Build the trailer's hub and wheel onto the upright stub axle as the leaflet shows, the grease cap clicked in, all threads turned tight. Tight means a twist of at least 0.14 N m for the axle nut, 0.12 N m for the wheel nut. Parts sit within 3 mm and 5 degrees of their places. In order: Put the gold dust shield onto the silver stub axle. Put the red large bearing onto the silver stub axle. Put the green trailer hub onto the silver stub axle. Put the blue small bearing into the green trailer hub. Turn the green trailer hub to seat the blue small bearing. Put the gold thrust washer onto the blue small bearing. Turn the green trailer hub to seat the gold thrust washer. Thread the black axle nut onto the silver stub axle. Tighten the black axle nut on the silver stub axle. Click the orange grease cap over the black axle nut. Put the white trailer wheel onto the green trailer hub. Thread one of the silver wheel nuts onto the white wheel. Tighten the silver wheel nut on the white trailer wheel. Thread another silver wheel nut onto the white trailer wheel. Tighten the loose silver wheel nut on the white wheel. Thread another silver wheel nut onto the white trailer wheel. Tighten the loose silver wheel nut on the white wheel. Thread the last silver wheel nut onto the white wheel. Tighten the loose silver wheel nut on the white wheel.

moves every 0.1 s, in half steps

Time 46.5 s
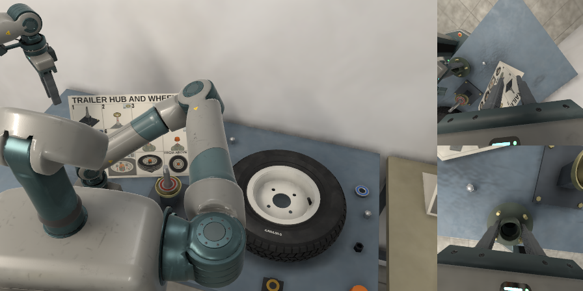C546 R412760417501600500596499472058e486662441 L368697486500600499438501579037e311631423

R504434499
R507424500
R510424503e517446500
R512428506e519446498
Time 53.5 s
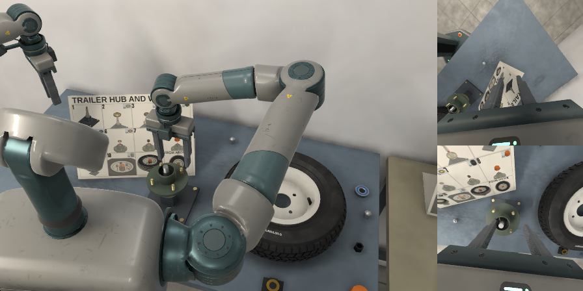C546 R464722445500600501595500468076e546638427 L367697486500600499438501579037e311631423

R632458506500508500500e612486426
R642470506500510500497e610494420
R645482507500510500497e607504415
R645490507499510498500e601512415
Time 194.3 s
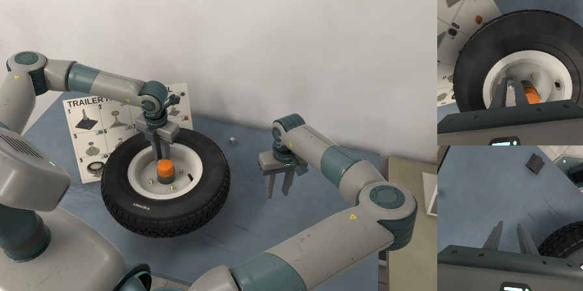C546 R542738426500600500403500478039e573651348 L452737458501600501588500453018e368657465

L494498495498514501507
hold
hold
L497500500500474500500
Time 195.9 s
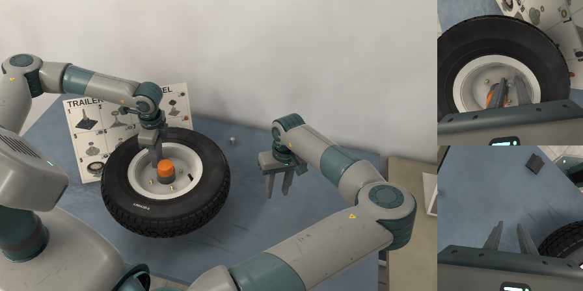C546 R542737426500600500403500478039e573651348 L448737456500600500512500599025e364658465

hold
hold
hold
L499498498500500500475
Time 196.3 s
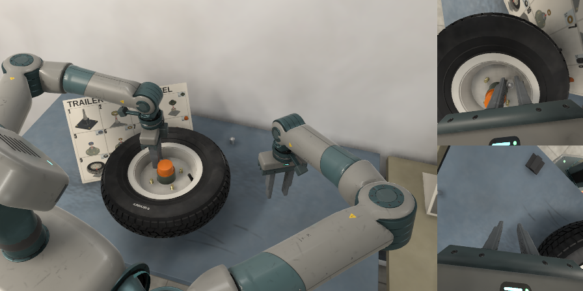C546 R542738426500600500403500478039e573651349 L448737456500600500507500600025e364658465

hold
hold
hold
L501498502500508500500
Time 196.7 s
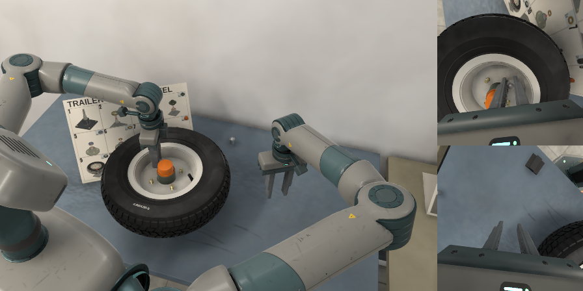C546 R541737426500600500403500478039e573651349 L448737455499600499506501600019e364658465

L502498503500546500500
L503498508502592499500
L506498508502626499500
L508498507500642497500e508498501
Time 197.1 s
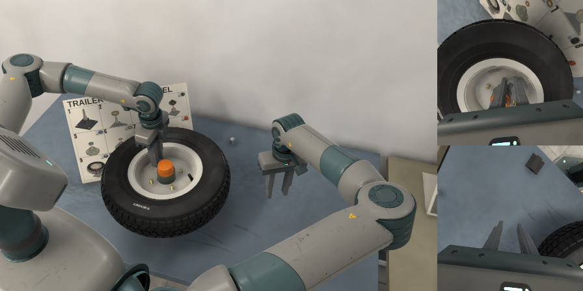C546 R542738426500600500403500478039e573651349 L448737456499600500544501590019e365658465

L509498506500648500500e513494500
L510498503499650498500e513496500
L509498498500650500500e513496500
L509498496500650500500
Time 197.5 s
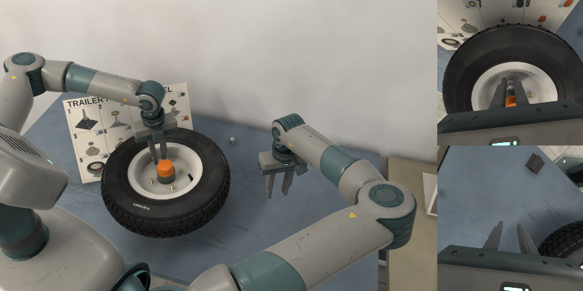C546 R542738426500600499403500478039e573651349 L450737458500600501596500529019e366657465

L507498492500652500500
L506498491498644501500
L503498490498606501500
L498498491498560501510
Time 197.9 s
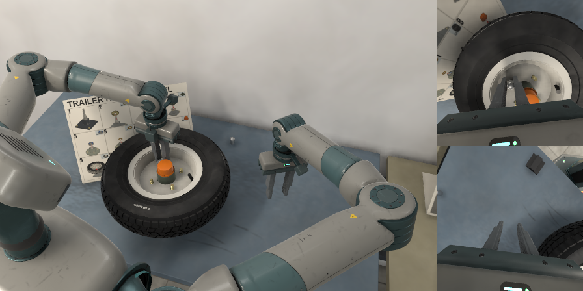C546 R542738426500600500403500478039e573651348 L452737458500600501588500453019e367657465

L495498494498524501506
hold
hold
L497500500500492500500
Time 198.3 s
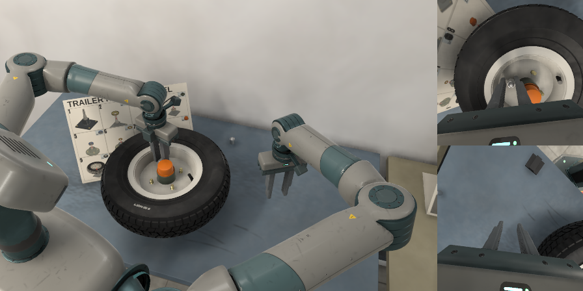C546 R541737425500600500403500478039e573651348 L451737457500600501583500444025e367658465

L494500499500454500500
L491500502500408500500e500500500
L490498500500374500500e497498500
L489498498500358500500e497496500
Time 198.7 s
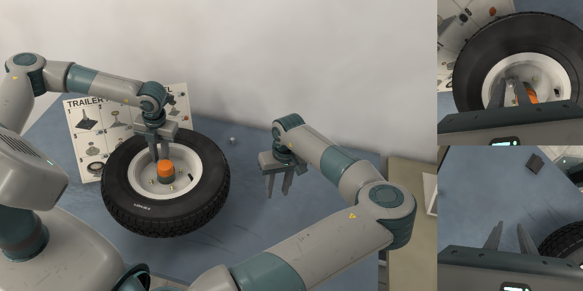C546 R542737426500600500403500478039e573651349 L450738458500600501598500481025e367657465

L488498497500354500500
L488498494500352500500
L490498493500350500500
L490498490500350500500
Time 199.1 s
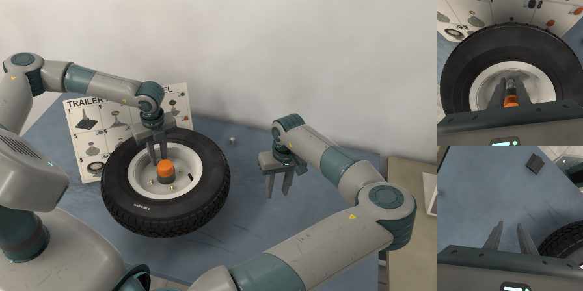C546 R542738426500600500403500478039e573651348 L449738457499600500581500559025e365658465

L493498490500352500500
L494498489500360500500e500504500
L497498492500398500500
L498498494500442500475
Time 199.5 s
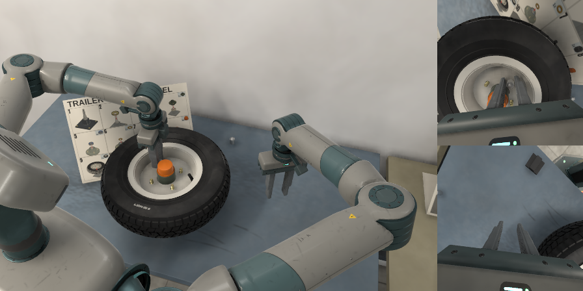C546 R542737426500600500403500478039e573651348 L448737456499600500516500599025e365658465

hold
hold
hold
L498498501500508500500
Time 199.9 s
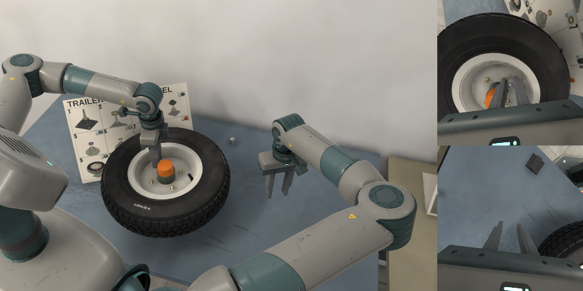C546 R542738426500600500403500478039e573651349 L448737455499600499506501600021e365658465

L500498503500548500500
L500498507500592500500
L502500509500628500500e504500502
L503500508500642500500e510496500
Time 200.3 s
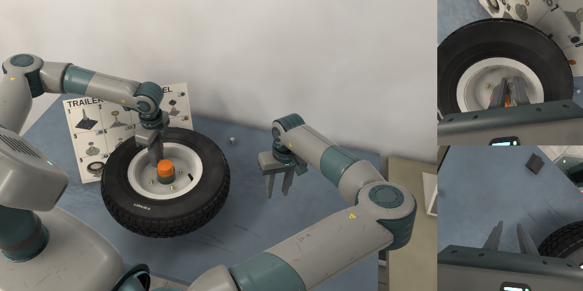C546 R542738426500600500403500478039e573651349 L448737456499600500544501590021e365658465

L505500506500646500500e506494501
L505500504500648500500e513496500
L507500502500648500500
L507500500500650500500
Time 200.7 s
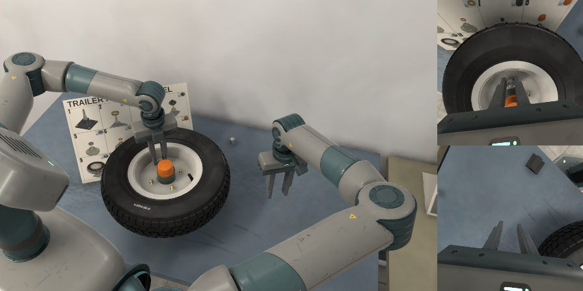C546 R542738426500600500403500478039e573651348 L450737458500600501592500538021e366657465

L506500495500650500500
L505500494500642500500
L501498494500602500500
L496498495500558500500
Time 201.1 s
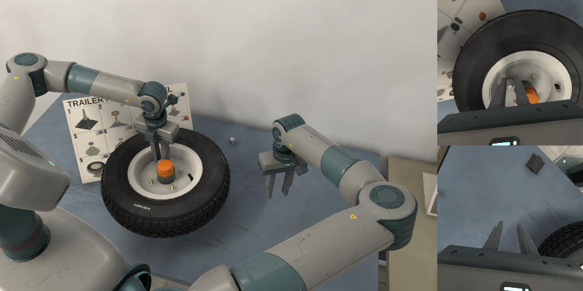C546 R542738426500600500403500478039e573651348 L452738457500600501591500459021e367658465

L495498496
hold
hold
hold
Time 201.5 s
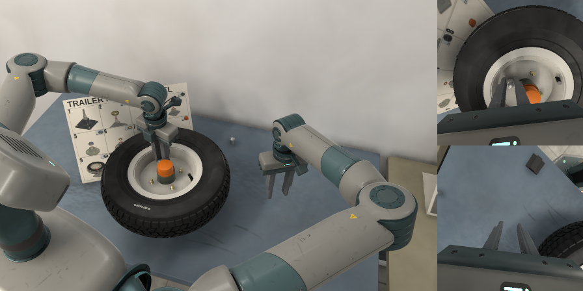C546 R542738426500600500403500478039e573651348 L452738457501600501583500444021e367658465

L493498498500498503510
L493498498500498503504
L496498498
L497498500500500500500
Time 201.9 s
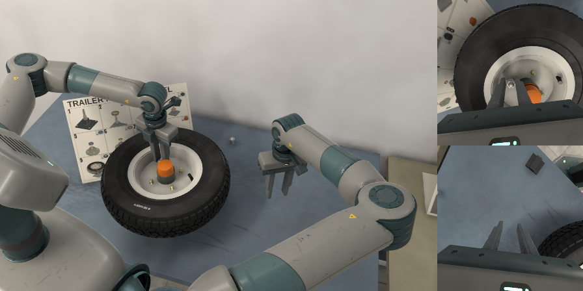C546 R542738426500600500403500478039e573651348 L451738457500600501583500445026e367658465

L494498499500476500500e500498500
L491498502500430500500
L488498501500388500500
L488498501500362500500e497502500
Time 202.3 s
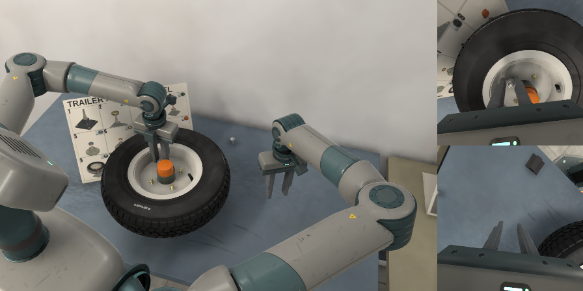C546 R542738426500600500403500478039e573651349 L451738457500600501596500471025e367658465

L487498500500354500500e497502500
L488498497500352500500e497502500
L488498494500352500500e494502499
L490498493500350500500e497502500
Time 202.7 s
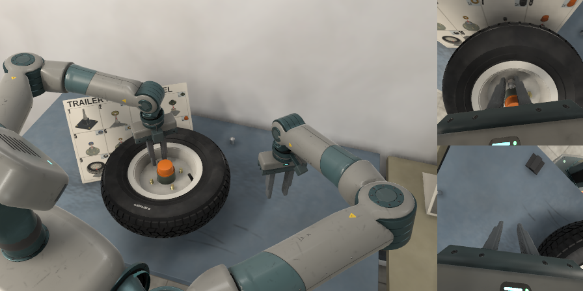C546 R542738426500600500403500478039e573651349 L449738457499600500591500541025e365658465

L493498490500350500500
L494498489500352500500
L494500489500376500500
L497498492500422500500
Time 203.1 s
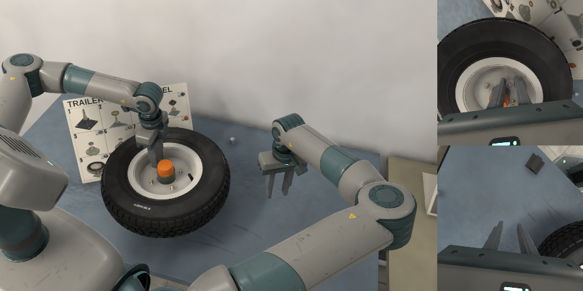C546 R542738426500600500403500478039e573651349 L448738456499600500531501595025e364658465

L498498494500462500475
hold
hold
hold
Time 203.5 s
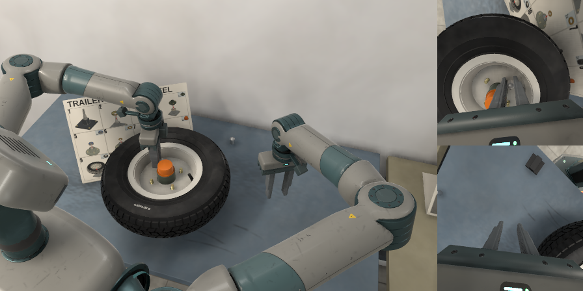C546 R542737426500600500403500478039e573651349 L447738455499600499506501600019e364659464

L501500502500526500500
L502500503500570500500
L505500506500614500500e508498501
L508500507499638498500e508496501
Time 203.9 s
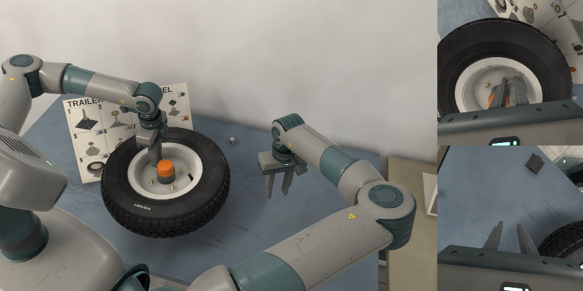C546 R541738426500600500403500478039e573651349 L447738456499600500525501597019e365659465

L508500504499648498500e510494500
L508500501499650498500e506498501
L509500498500652500500
L508500497500652500500
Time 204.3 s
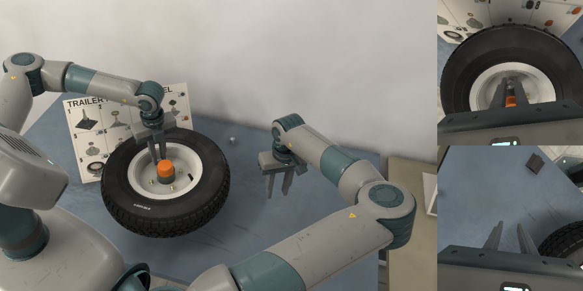C546 R542738426500600499403500478039e573651349 L449738458500600501592500539018e365657465

L508500494500652500500
L506500491498652501500e513500500
L503500490498626501500e513498500
L498500491500582503500
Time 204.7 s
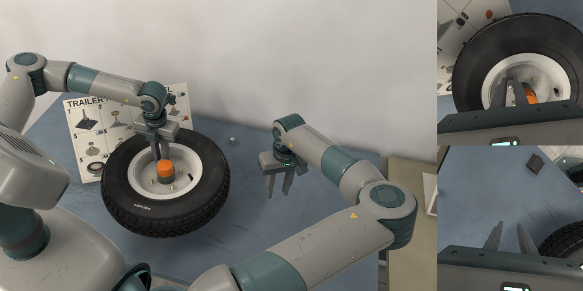C546 R542738426500600500403500478039e573651348 L452738458501600501595500467018e367657465

L495500494500540503510
L492500493500514503507
hold
L496498498500502500500
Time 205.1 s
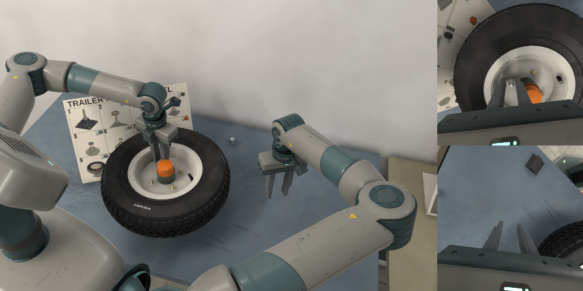C546 R541737425500600500403500478039e573651348 L451738457500600501584501445025e367657465

L498498501500476500500
L494498502500432500500
L491498502500388500500
L487498500500364500500e497504500
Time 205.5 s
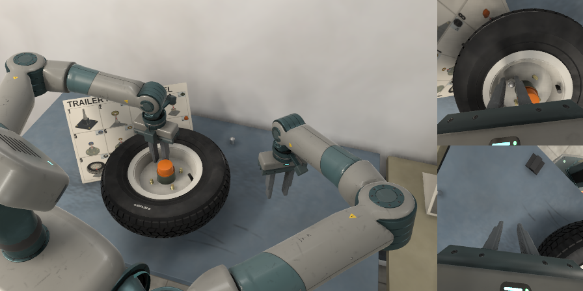C546 R542738426500600500403500478039e573651349 L451738457500600501593501463026e367658465

L487498500500354500500e494502499
L488498497500352500500e493504500
L488498494500352500500e494506499
L490498493500352500500e493506500
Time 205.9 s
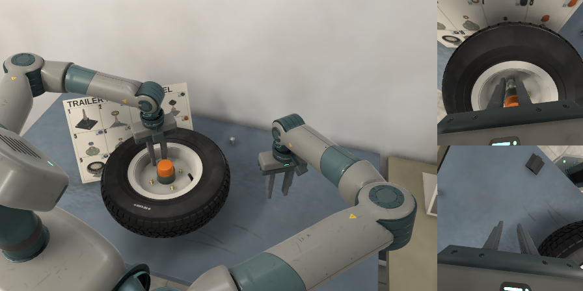C546 R542738426500600500403500478039e573651348 L449738457499600500586501551025e365658465

L490498490500352500500e496506501
L493498488500352500500e498506501
L496498488500376500500e500504500
L497498492500420500500
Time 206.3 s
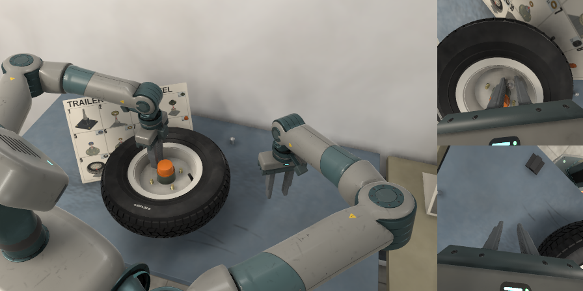C546 R542738426500600500403500478039e573651349 L448738456499600500523501597025e364658465

hold
hold
hold
hold
L500498497500500500475
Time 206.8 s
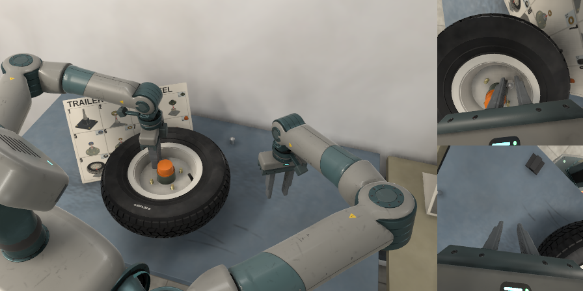C546 R542738426500600500403500478039e573651349 L448738455499600499506501600025e364658465

hold
hold
hold
L501498502502508499500
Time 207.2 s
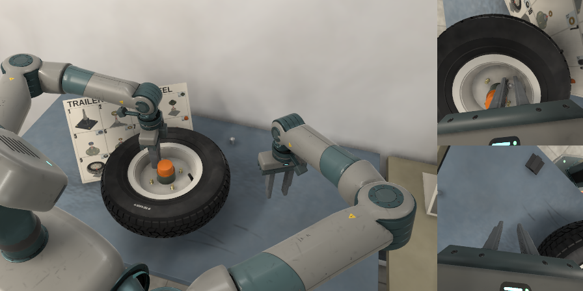C546 R541737426500600500403500478039e573651349 L447738455499600499506501600019e364658465

L504498505502546499500
L503498508502592499500
L506500508502628499500
L508500507502644499500e508498501
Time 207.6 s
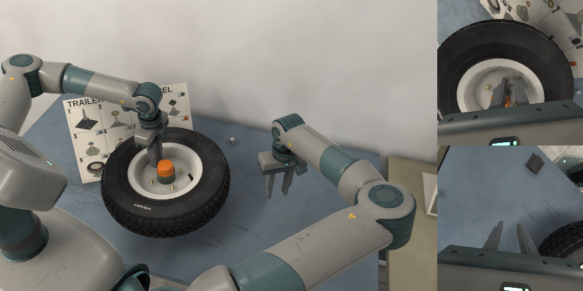C546 R542738426500600500403500478039e573651349 L447738456499600500543501590019e364659465

L509500506500648500500e511498502
L510500503500650500500e513496500
L510500497500650500500e516498501
L509500496500652500500e513498500
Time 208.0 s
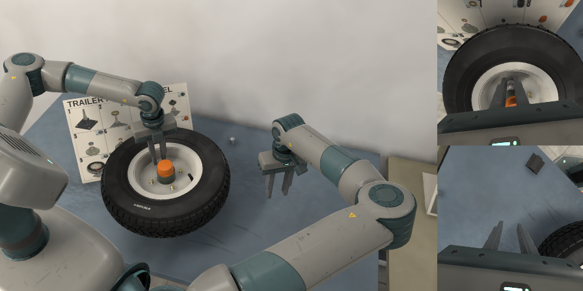C546 R542738426500600499403500478039e573651349 L449738458500600501596500529019e366658465

L508500491498652501500
L506500488498644501500
L502500489498604501500
L497500490498560501510
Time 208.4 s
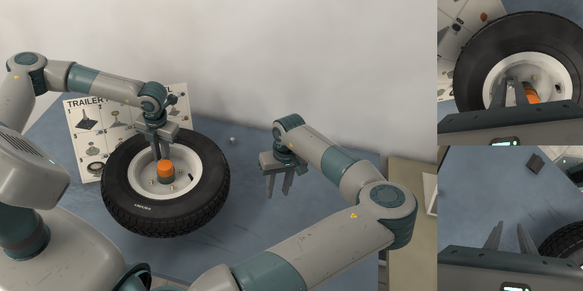C546 R542738426500600500403500478039e573651348 L452738458500600502591500459019e367657465

L494500492498524501506
hold
hold
L497498500498492501500
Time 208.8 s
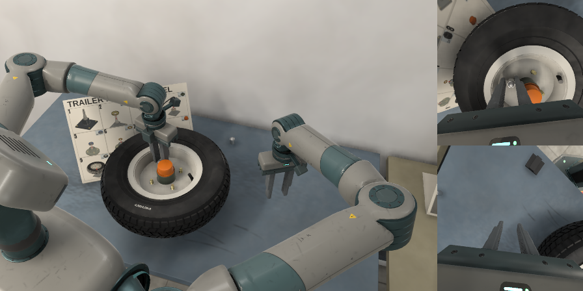C546 R542737425500600500403500478039e573651348 L451738457500600501583500445026e367658465

L496498501498454501500
L491498502500408500500
L488498501500374500500e496502501
L487498500500358500500e496502501
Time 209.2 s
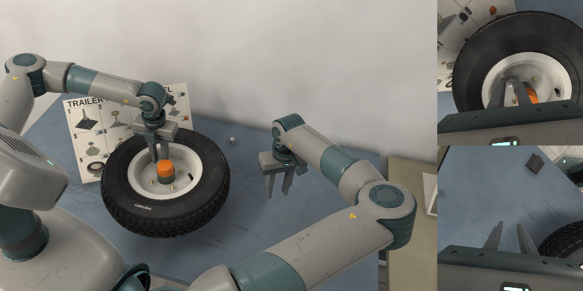C546 R542738426500600500403500478039e573651349 L450738457500600500598500481025e366658465

L488498497500354500500e499498498
L489498496500352500500
L490498493500352500500
L491498492500352500500
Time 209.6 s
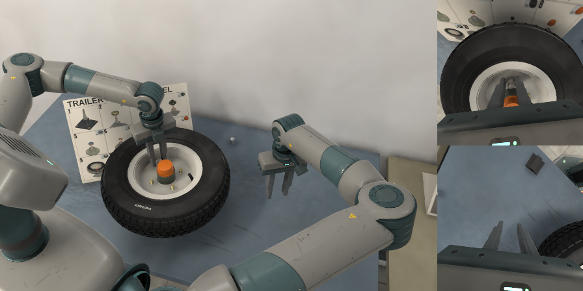C546 R542738426500600500403500478039e573651349 L449738457500600500581500559025e365658465

L492498489500352500500
L494498489500358500500e501504502
L496498491500398500500
L498498494500442500475
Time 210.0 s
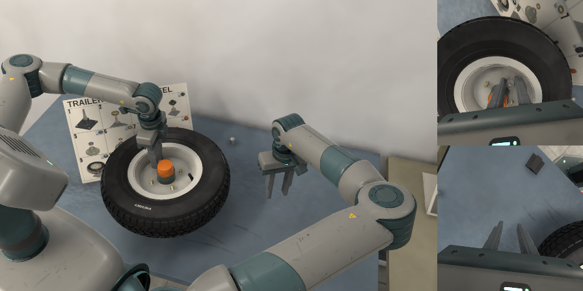C546 R542738426500600500403500478039e573651349 L448738456500600500516500599025e364659465

hold
L500498500
hold
L503498500500508500500
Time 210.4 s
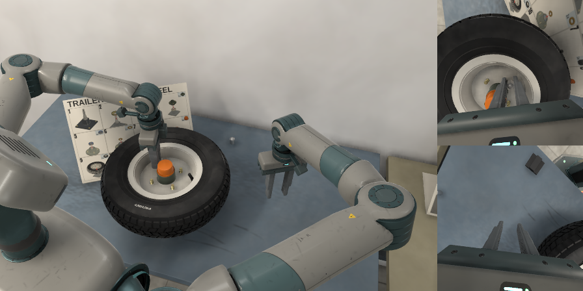C546 R542737426500600500403500478039e573651349 L447738455499600499506501600019e364659464

L502498503500548500500
L505498506500592500500
L506498508502628499500
L508498507500644497500e508498501
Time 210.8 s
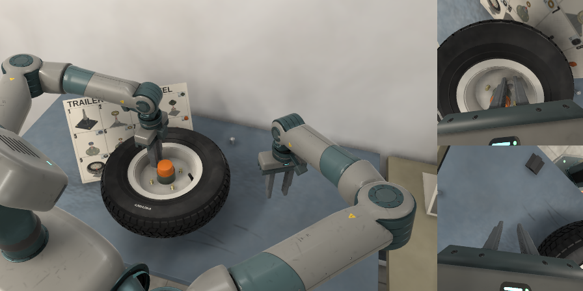C546 R541738426500600500403500478039e573651349 L447738456499600500534501594019e364659465

L510498503499650498500e507494500
L510498500500652500500e516494501
L510498497500652500500e516500501
L509498496500652500500e513500500
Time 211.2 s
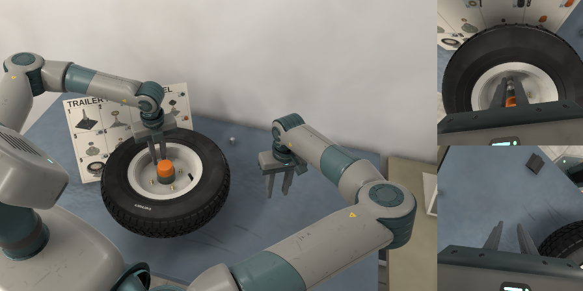C546 R542738426500600499403500478039e573651349 L449738458500600501592500539019e366657465

L508500491498652501500e516500501
L504500489498644501500
L500500490498606501500
hold
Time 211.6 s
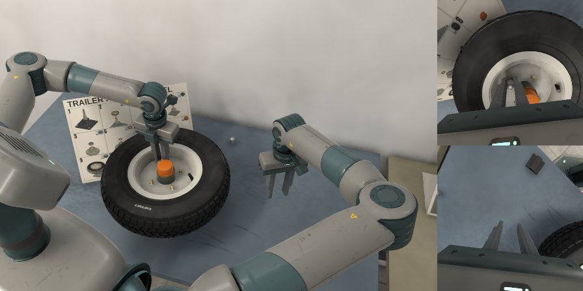C546 R542738426500600500403500478039e573651348 L452738458501600501589500454018e367657465

hold
hold
L492498496500504503500
hold
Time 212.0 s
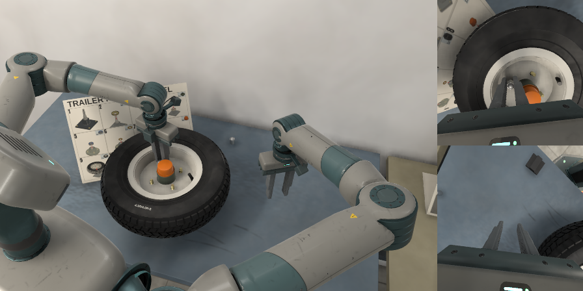C546 R542738426500600500403500478039e573651348 L452738457501600501584499446018e367657465

L492498496500502503510
L492498496500502503507
hold
hold
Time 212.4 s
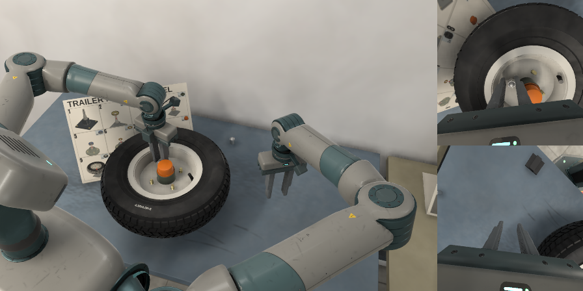C546 R541737426500600500403500478039e573651349 L451738457500600501584500445026e367657465

L497500500500476500500
L493500500500432500500
L490500500500390500500
L488498501500364500500e496504501
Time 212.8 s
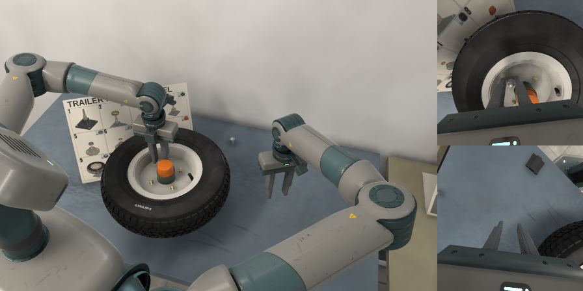C546 R542738426500600500403500478039e573651349 L450738457500600501596500471026e366658465

L487498500500354500500e496502501
L488498497500352500500e496502501
L488498494500352500500e496504501
L491498492500352500500e496506501
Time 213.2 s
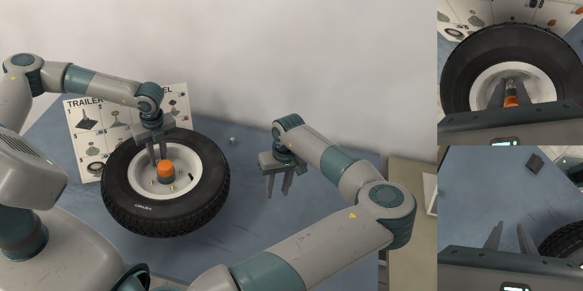C546 R542738426500600500403500478039e573651349 L448738457499600500581500559025e365658465

L493498490500350500500e498506501
L493498488500350500500e500504500
L494498489500376500500
L497498492500422500500
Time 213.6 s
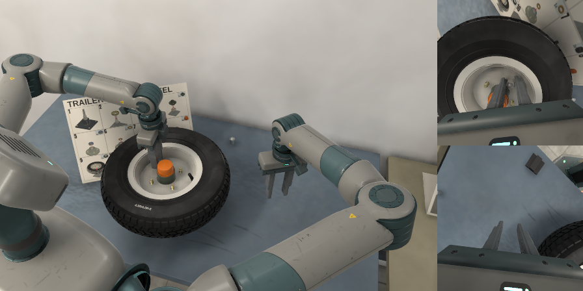C546 R542738426500600500403500478039e573651349 L448738456499600500522500598025e364658465

L498498497500464500475
hold
L499498498
hold
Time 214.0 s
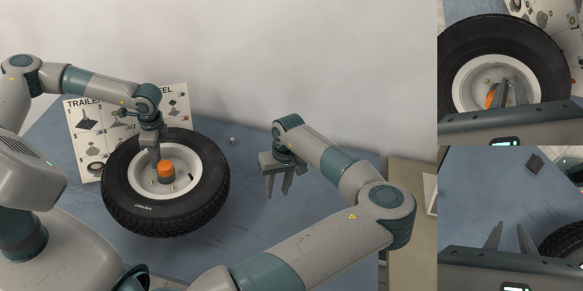C546 R542737425500600500403500478039e573651349 L447738455499600499506501600019e364659464

L502498503502526499500
L502498506502570499500
L504498509502612499500
L507498510500636500500
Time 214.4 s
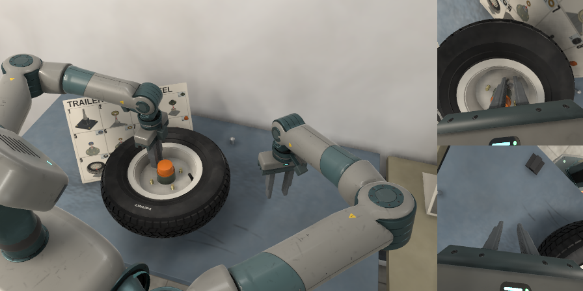C546 R542738426500600500403500478039e573651349 L447738456499600500544501590019e364659464

L509498508500646500500e511498502
L509498506500650500500e513494500
L510498503499650498500e513494500
L509498498500650500500e508496501
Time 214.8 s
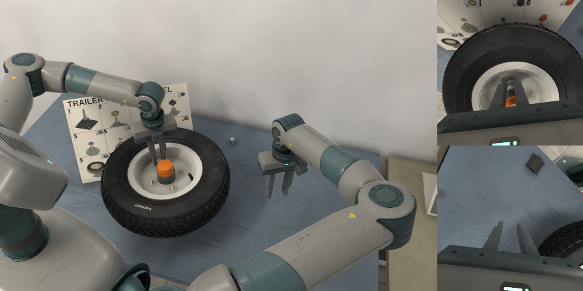C546 R542738426500600499403500478039e573651349 L449738458499600501596500529019e366658465

L509498496500650500500e513498500
L508498494500650500500e513498500
L504498492498626501500
L500498493498580501500
